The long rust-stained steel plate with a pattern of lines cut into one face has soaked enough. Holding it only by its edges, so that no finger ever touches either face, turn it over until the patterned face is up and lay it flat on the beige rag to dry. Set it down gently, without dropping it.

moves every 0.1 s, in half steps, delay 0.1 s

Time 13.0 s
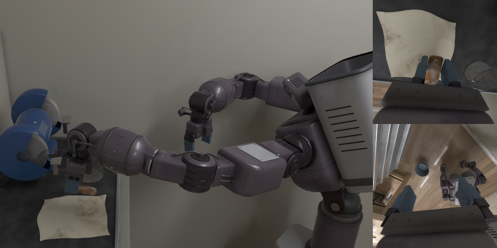C528 R526728639500600500562500578094e574694710 L427717549478598498487499599032e521684530

L497522479502500484500
L499520477502500484500
L499528477502500484500
L498544473502500482500
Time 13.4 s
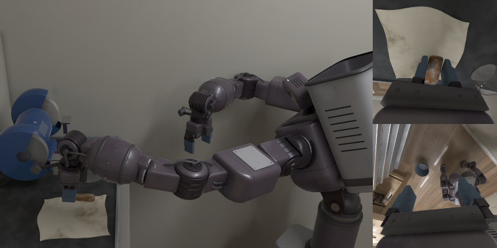C528 R526728639500600500562500578094e574694710 L427723544490600499487499599032e516693534

L498552475502500484500
L499546485500500490500
L501530494
L500512498
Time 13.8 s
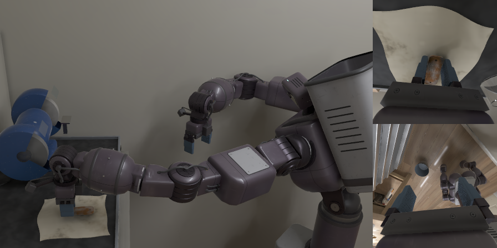C528 R526729639500600500562500578094e574694710 L427733540500600500487500599032e512699539

hold
hold
hold
L500500500
L500504500
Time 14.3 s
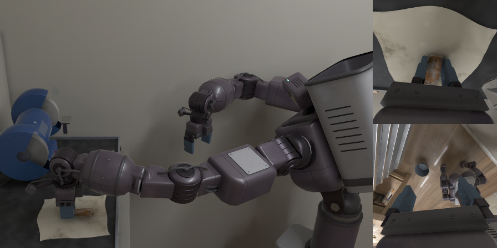C528 R526729639500600500562500578094e574694710 L426734540500600500487500599032e512700539

L500508500
L500510500
L500508500
L502506500
